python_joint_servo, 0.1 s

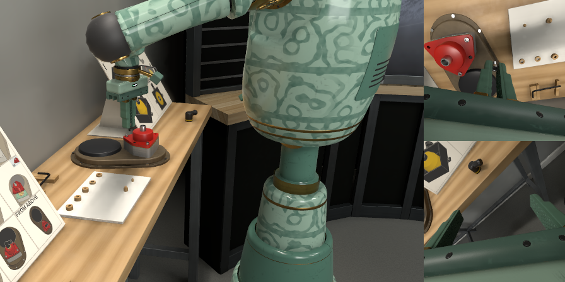R joints -27 65 -25 119 -16 -23 -75, 324 -306 954, 73 29 -62, 4 -92 -39, 110. L joints 60 49 -83 107 95 -96 88, 395 235 999, 0 0 -100, -1 100 0, 9. Torso joints 503. Base. Camera -426 1113 1422, 50 -79 -37, -84 -55 4
right.servo_j([-0.467, 1.126, -0.436, 2.075, -0.272, -0.397, -1.306])
right.gripper.move(0.110)
left.servo_j([1.051, 0.860, -1.443, 1.863, 1.653, -1.678, 1.537])
left.gripper.move(0.009)
torso.move(0.503)
base.move(0.000, 0.000, 0.000)

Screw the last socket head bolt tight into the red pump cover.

right.servo_j([-0.468, 1.126, -0.435, 2.075, -0.273, -0.395, -1.306])
left.servo_j([1.083, 0.736, -1.470, 1.822, 1.663, -1.717, 1.801])
left.gripper.move(0.000)
